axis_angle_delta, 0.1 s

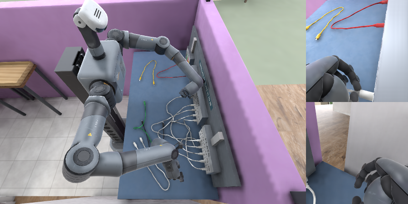R 445 -482 142, 40 11 -91, 9 -99 -8, 6, tips 17 31 108, 25 62 109, 6 44 75, -13 40 66. L 585 49 69, 43 -4 -90, 59 -75 31, 0, tips 13 -38 107, 24 -52 110, 6 -44 65, -13 -42 58. Base. Camera 334 -569 984, -3 53 -85, 100 -1 -4

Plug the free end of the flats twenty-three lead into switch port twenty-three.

right position: -0.1 0.0 0.1; rotation: -0.85 -0.48 -0.19 0.1; gripper: 0.6; thumb: 0.0 0.0 0.0; index: 0.0 0.0 0.0; middle: 0.0 -0.1 -0.1; ring: 0.0 0.0 0.0
left position: -0.1 -0.2 0.3; rotation: 0.03 -0.76 -0.65 0.2; gripper: 1.4; thumb: 0.4 1.3 0.1; index: 0.2 -1.7 -0.1; middle: 0.0 0.0 0.9; ring: 0.0 0.2 0.8
base: 0.0 0.0 0.0
